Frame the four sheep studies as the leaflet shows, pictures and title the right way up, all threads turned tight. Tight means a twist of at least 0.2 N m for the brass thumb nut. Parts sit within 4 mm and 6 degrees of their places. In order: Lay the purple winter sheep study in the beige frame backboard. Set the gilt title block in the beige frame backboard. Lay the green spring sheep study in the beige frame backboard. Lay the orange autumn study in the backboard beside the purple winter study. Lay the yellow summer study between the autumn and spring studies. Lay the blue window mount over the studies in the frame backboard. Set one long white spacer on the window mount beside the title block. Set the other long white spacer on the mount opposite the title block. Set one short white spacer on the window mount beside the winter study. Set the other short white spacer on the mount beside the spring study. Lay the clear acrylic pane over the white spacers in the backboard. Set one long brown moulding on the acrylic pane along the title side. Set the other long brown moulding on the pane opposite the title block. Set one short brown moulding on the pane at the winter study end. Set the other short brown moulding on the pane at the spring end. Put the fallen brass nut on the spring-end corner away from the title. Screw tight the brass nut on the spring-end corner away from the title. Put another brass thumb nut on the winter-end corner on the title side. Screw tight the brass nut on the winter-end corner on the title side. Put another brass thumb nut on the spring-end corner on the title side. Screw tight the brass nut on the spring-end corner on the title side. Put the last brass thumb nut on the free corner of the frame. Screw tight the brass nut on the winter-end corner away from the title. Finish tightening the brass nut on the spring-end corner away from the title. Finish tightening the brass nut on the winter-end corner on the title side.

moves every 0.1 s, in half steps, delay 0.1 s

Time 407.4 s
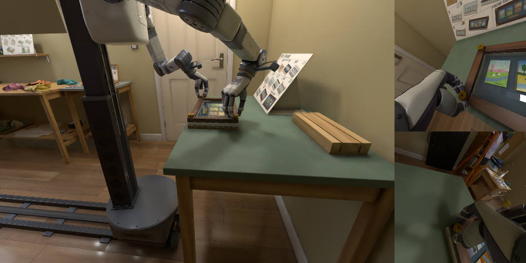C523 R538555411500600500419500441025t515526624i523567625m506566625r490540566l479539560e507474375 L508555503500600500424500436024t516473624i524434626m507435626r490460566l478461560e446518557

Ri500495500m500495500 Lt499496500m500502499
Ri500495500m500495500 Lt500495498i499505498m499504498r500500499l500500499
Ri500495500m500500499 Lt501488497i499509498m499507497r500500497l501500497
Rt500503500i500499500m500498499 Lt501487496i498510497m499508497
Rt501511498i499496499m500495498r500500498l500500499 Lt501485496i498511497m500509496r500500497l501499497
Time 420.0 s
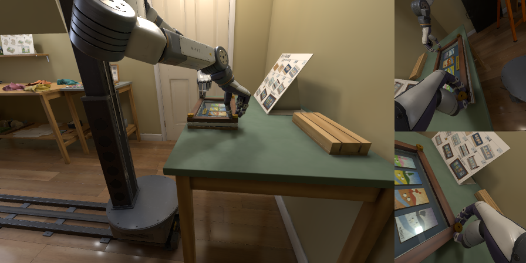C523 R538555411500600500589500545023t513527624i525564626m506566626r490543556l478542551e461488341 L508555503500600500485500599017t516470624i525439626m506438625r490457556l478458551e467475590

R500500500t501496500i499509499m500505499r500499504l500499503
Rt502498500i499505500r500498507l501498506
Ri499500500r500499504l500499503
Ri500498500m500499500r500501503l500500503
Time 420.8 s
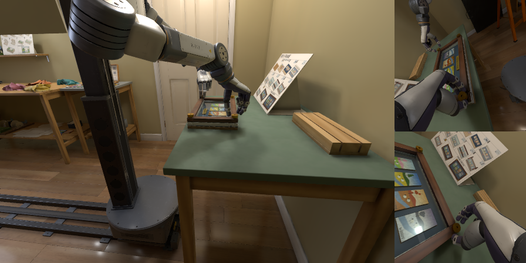C523 R537551411500600500590500544034t515522624i524571626m506571625r490541564l478540558e461487340 L508555503500600500484500599017t516471624i525439626m506438625r490457556l478458551e467475590

R443486507500546500500r500499501
R431500511500556500500r500499501
R431504511500558500500
R438512510498552501500
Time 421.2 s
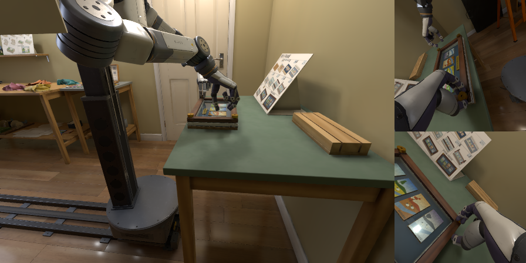C523 R526548413500600501599500512034t515522624i524571626m506571625r490540566l479540559e455490340 L508555503500600500484500599017t516471624i525439626m506438625r490457556l478458551e467475590

R447522507498544501500
R467532506498528501500
R486536503
R498530501
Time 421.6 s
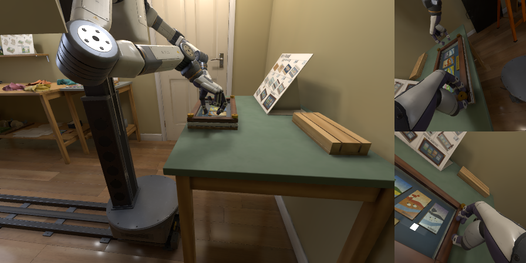C523 R516553414500600500599500485034t515522624i524571626m506571625r490540566l479540559e448500346 L508555503500600500484500599017t516471624i525439626m506438625r490457556l478458551e467475590

R502522499
R500520500
R498524501t500501500
hold
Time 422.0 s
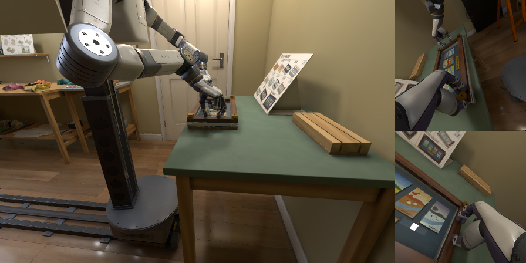C523 R516555415500600500599500485034t514522624i523570625m506571625r490540566l479540559e447501347 L508555503500600500484500599017t515470624i525439626m506438625r490457556l478458551e467475590

R499524498t501502500
Rt502503500i500499500m500499500
Rt502508499i500497499m500497499r500500498l500500499
Rt502512498i500495499m500495499r500500497l500500497 L503500501501506502500t499477492i497515495m500510496
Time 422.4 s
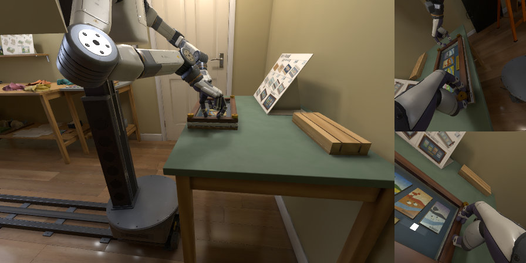C523 R517556415500600500599500485034t514521624i523570625m506570625r490540566l479540559e447501347 L508555503500600500484500599017t515470624i524439626m506438625r490457556l478458551e467475590

L503500501501532502500t500471488i496518493m500513494
Rr500500497 L503500501501562502500t500470488
R501524497t502508499i500499500m500501500r500500497l501501498 L504500498500576500500
Rt502506500l501501498 L504500498498580501500
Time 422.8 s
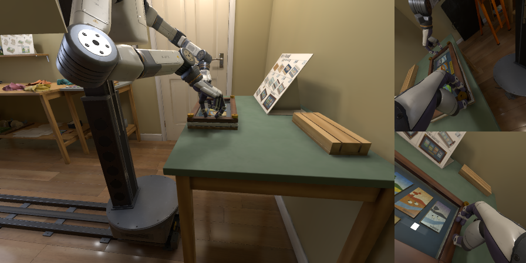C523 R516556415500600501599500485028t513523623i523567624m506565624r490540562l479540556e447501347 L508555503500600501514499599017t515470624i523438626m506438625r490457556l478458551e471475588

Rt502504500i500501501m500503501r500500497l500501498 L504500498499582503500e554506456
Rr500501498 L504500498501580502500
Rt502502501i500502501m500502501r500501500 L502500499501554502500
Rl500499501
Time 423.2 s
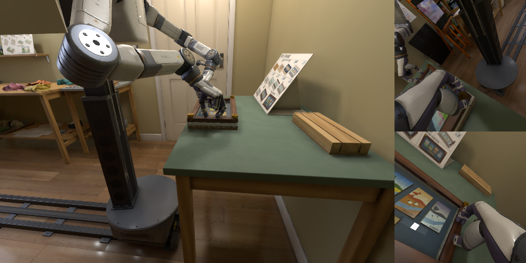C523 R516556415500600501599500485030t513522624i523566625m506568624r490541559l478541554e447501347 L508555503500600500565500576017t518470624i523438626m506439625r490457556l478458551e481477579

Rm500502501r500500502l501499502
Rt502502500i501503500r500500503l501499502 L503500501
Rl501500502 L503500501500504500500t496470488m500511495
Rr500500502l500500502 L503500501502526499500
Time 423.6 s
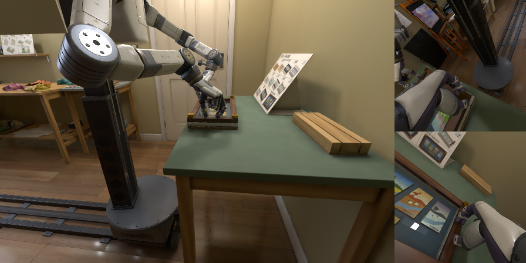C523 R516556415500600501599501485030t513523624i523567625m506568625r490541562l479540556e447501347 L508555503500600500568500574017t518470624i523438626m506439625r490457556l478458551e482477578

Ri500503501 L503500501502552499500
R500524496t502503500i500502500 L503500501501566502500t495470488e544496455
Rt502504500i500501500m500501500 L503500501501566502500
Rr500500499l500500499 L505500497500544500500t493470487
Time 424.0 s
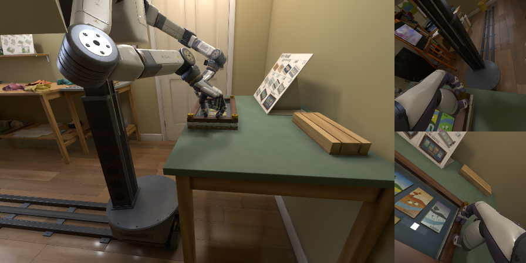C523 R516556415500600500599500485031t513523624i523568624m506568625r490541563l479540557e447501347 L507555503500600500590500544016t518470624i523440625m506438625r490457556l478458551e488477572

Rt502506500i500500501r500500498l500500498
Rt503508499i500498500m500499500r500500497 Li498516494m500513494
Rt503509499m500498500r500500497l501501498
Rt503508499m500499500r500500497l501501498 Lt495477491i499513495m500511495
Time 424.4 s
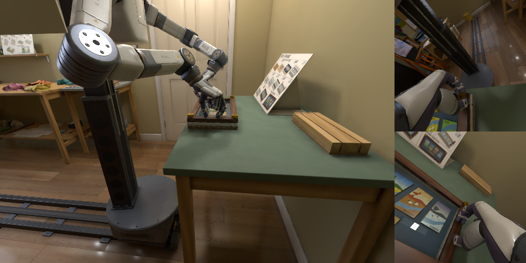C523 R516556415500600500599500485030t513523624i523568625m506568624r490541561l478540556e447501347 L507555503500600500595500532015t519469624i523440625m505438625r490457556l478458551e491477568

Rt502506500i500499500r500501498l501501498 Lt496491497i499505498m500504498
Rt502505500m500501500l500500499 Lt500501500i499499500m500499500
Rt502504500i500500501m500502500r500501500 Lt499503500i499497500m500497500
Rt502503500i500501500r500500502l500499501 Lt499505500i499496500m500495500
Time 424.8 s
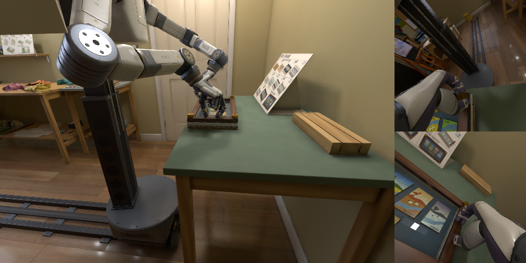C523 R516556415500600501599500485030t513523624i524568625m506568624r490542559l479541553e447501347 L508555503500600500595500532018t521471624i523438626m505437625r490457556l478458551e491477568

Rt502502500l500499502 Lt496509500i500490500m501491500r500502503l500501501
Rr500499503l500499502 Lt495508500i500489499m501493500r500502506l501502505
Rt502504500l500500502 Lt496504500i501493499m501496500r500502506l500502504
Rt502508499i500498500m500498500r499500500l501500500 Lt498500500i501499500r500500503l501502504
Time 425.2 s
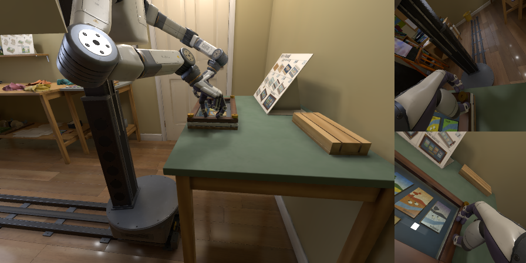C523 R516556415500600501599500485031t513523623i524568624m506569624r490541561l478540555e447501347 L508555503500600500595500532036t517479624i523428625m506429625r490459560l478460554e491477568

Rt503510499i500497500m500497500r499501497l501501498 Lr500500502l501501505
Rt503511499 Lt499499500r500500502l501500504
Rt503510499l500501498
Rt502508499i500499500m500501500r500501497l500500498 Lr500500502
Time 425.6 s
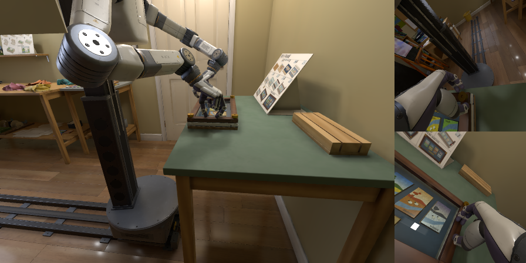C523 R516556415500600501599500485029t513523624i524568625m506566624r490542559l479540554e447501347 L508555503500600500595500532035t515478624i524428626m506428625r490460563l479461559e491477568

Rt502505499i500501500m500502500r500501498l500501498 Lr500500502l500500501
Rt502504500r500500499l501500500
Rt502503501i500502501m500502501r500499502l500500502
Rt502502501r500499503 L505502497r500500501
Rr500499503l500499503
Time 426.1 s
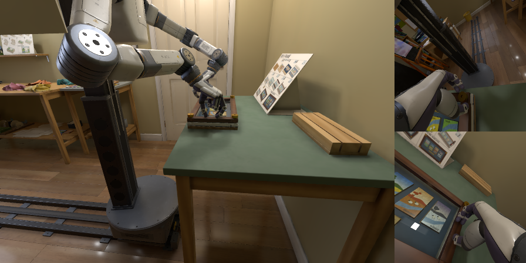C523 R516556415499600501599501485029t513524624i524567625m506568624r490542559l478541553e447501347 L508555503500600500595500532035t515478624i524428626m506428625r490460565l478461560e491477568

Rr500500503 L505502497
Rt502501500m500502500l501499502 L506502499
Ri500503500r500500502
Rl501500501 Lt500495500i500506500m500505500
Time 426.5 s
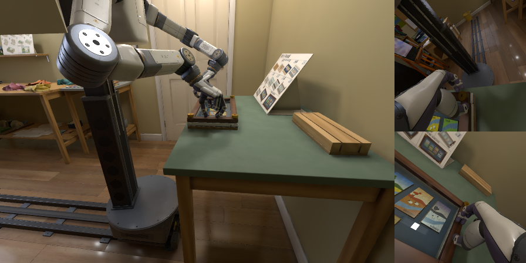C523 R516556415500600501599501485029t513523624i523567625m506568625r490541562l479540556e447501347 L508555503500600500595500532035t515478624i524428626m506428625r490460566l478461560e491477568

Rr500499502l500500501 L504502498
Rt502503501i500502501 Li500506500m500505500
Rt502506500i500500501m500499500r500500499 Lt500496500i500506500m500505500
Rt502507499m500498500r500500497l500501498 Lt500496500i500506500m500505500
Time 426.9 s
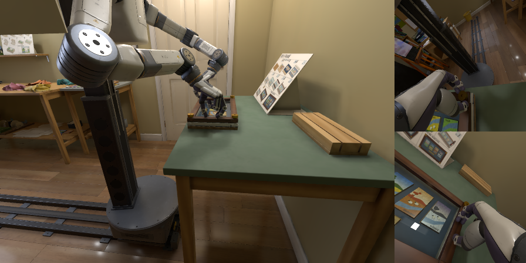C523 R516556415499600501599501485030t513523624i523568625m506569624r490540564l478540557e447501347 L508555503500600500595500532025t515474624i524434626m506434625r490460566l478461560e491477568

Rt502506499m500499500 Lt500496500i500501500m500505500
Rt502504500i500501500r500501497l501501498 Lt500500499i500503499m500501500
Rt502503500i500502500m500501500r500501499 Lt501490497i499507498m500504498r500500499l500500499
Rl501500500 Lt502480494i498513496m500509496r500500497l501500497
Rt502502501m500502501r500500501l500499501 Lt502478493i498513496m500510495
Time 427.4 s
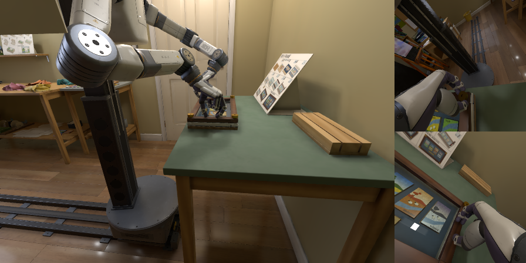C523 R516556415500600501599500485030t513523624i523568625m506568624r490541560l479541555e447501347 L508555502500600500595500532020t515472624i524437626m506437626r490460566l478461560e491477568

Rr500500502 L504502500500506500500i498513496r500500497
Rl500499501 L504502498501518502500m499510496r500500497l501500497
Rt502502500 L504500498501528502500t502478493i497514496m499510496
Rt502501500l500500501 L504500498500534500500t501475491i497515495m499511495r500500497
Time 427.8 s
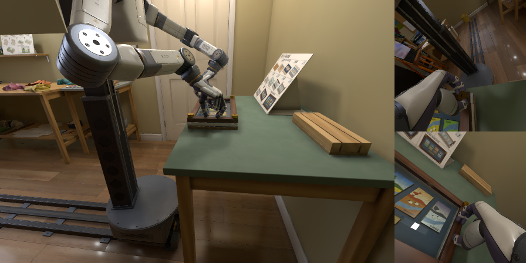C523 R516556415499600501599501485030t513524624i523568625m506569625r490541562l479540556e447501347 L508555502500600500596500527017t516470624i524437626m506438625r490460562l479461556e492477567

Rr500499501 L504502500500534500500t501472489i497517494m500512495r500499497l500500498
Ri500502501 L504502500500534500500t499471488i497519493l500500498e519492476
Rl501500501 L504502500501534502500r500499497l500499498
Rr500500501 L504502503503534501500t496471488l500499498
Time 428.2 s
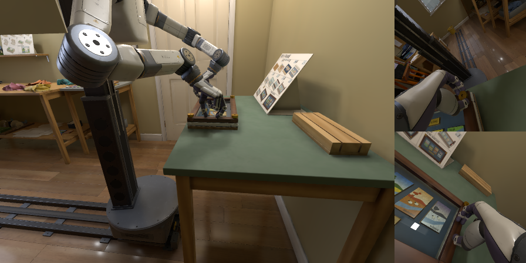C523 R516556415500600501599500485030t513523624i523568625m506568625r490540563l478540557e447501347 L508555502500600499600500503017t520470624i524437626m506440625r490459559l479461554e495476562

L504502503502534499500
L505502502500534500500t495471488m500510495r500499499l500499499
L505502502500530500500
hold
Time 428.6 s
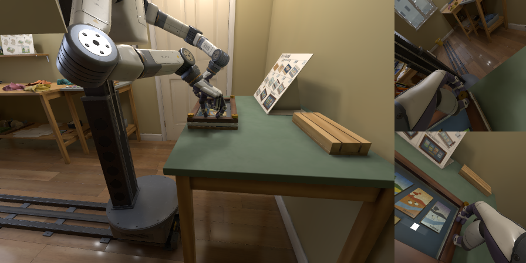C523 R516556415500600501599500485030t513523624i523568625m506569625r490540564l479540558e447501347 L508555502500600500598500478016t520469624i524437626m506439625r490459557l478460552e498475558

Lt494472488m500511495r499499499l500499499
L504502500501502502500
Rt502501500l500500501
Rr500500501 Lt493472488r500499500
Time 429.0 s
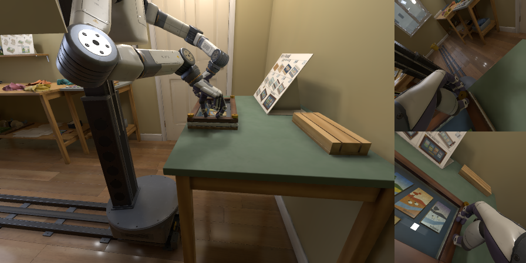C523 R516556415500600501599500485030t513523624i523568625m506569625r490540564l479540558e447501347 L508555502500600500596500471016t520469624i524437626m506439625r490458556l478458551e499475557

R500514496 Lt495483494i499511496m500507497
R500490496 L504500500t499497499i500502499m500501499r500501500
R504466495498494501500t502502500 Lt500502500i500498500m500498500r500501500
R512450498500478500500t501499501m500501500r500500501l500499501 L503500501t501504500i499496500m500497500
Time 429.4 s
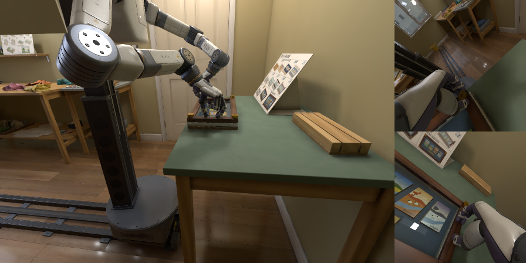C523 R516555415500600500599500485031t514524624i523569625m506570625r490540565l479540559e447501347 L508555502499600500596501471017t519470624i524437626m506438625r490457556l478458551e499475557

R519458497500464500500t500499501 L501492502t500508501i499492500m500494500r500500501l500501501
R525478496500452500500l500500501 L501472502t498508500i499493499m501492500r500500504l500501503
R528494497500446500500 L514462497500498500500t497504500i500496499m501493500r500501504l501503504
R527502495502444499500 L546470492500490500500t497501500i500500499m500497500r500501507l501502505
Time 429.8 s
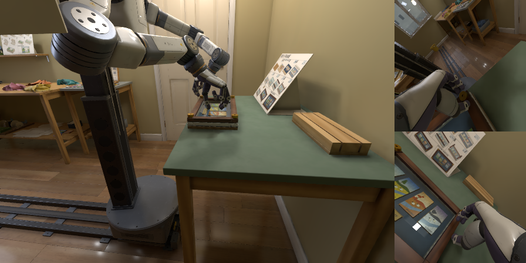C523 R520547414500600499600500509032t515523625i523570626m506571625r490540566l479539560e451492341 L508552503499600500596501471031t519476624i523429626m506431625r490458557l478459552e499474558

R527504495502444499500 L572486487500484500500t497500500r500501505l501501503e520488469
R529504494503442501500 L586500487500484500500t498500500i500501500m500501500r500500504e524492454
R529502496501444502500 L579510488500486500500r500500502l500500502
R531502495502444499500 L557524493500488500500r500500502
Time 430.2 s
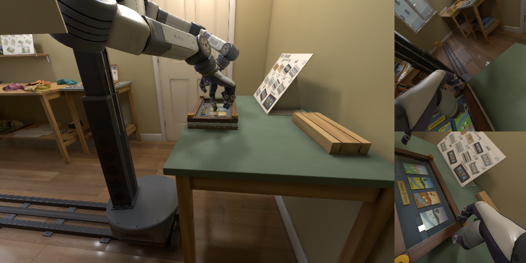C523 R525547413500600500587501549032t515523625i523570626m506571625r490540566l479539560e456482336 L522548500499600500598501480034t515477624i523429625m506428625r490459564l479461556e503471552

R529502496502444499500 L529532496
R529502494500444500500 L509532500499498498500l501500502
R529500496500444500500 L500528500
R528502497502444499500 L500524500
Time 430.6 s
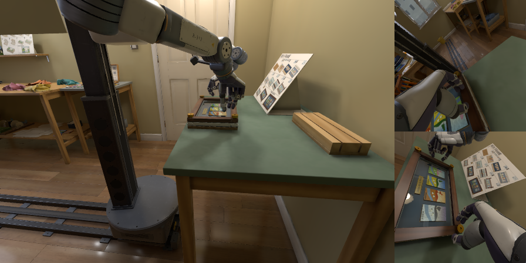C523 R532548412500600499560501580032t515523625i523570626m506571625r490540566l479539560e464477336 L530554499499600500599501485034t515477624i523429625m506429625r490459566l478461558e504474545

R523502497503448501500 L500518500
R520506499503458501500 L498522501
R516506501500474500500 L501526502t500497500i500502500m500502500
R510506502500488500500 L501526502t500491499i500504500m500504499r500500497l500500498
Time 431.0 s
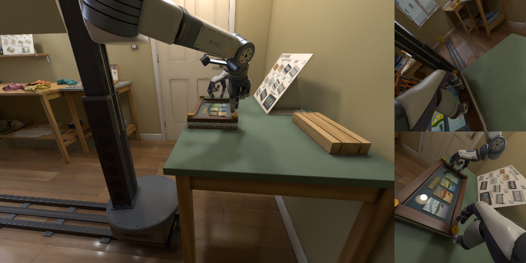C523 R537548411500600501527499596032t515523625i523570626m506571625r490540566l479539560e471479340 L530556499500600500599500485033t515477624i524429625m506429625r490459566l479461559e504475544

Lt501487497i499507499m500507498
R504502500 Lr500500497l501500497
Lt500491498i499507499m500502499r500500497l501499497
L503524501t499510502i500499501m500494502r500500502l500500502
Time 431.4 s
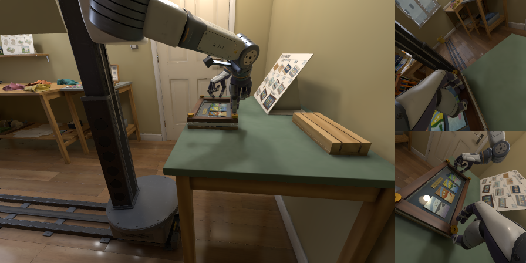C523 R537548411500600501522499598032t515523625i523570626m506571625r490540566l479539560e472480341 L529556499499600501599501485020t516467622i523430624m506435623r490459563l479461557e504476543

Lt499512503r500500502l500500502
R507504501 Lt499513503i500497502l500501502
R508506503 Lt499513503m500496502r500500502l500500502
R508504503 Lt498514503m500496502
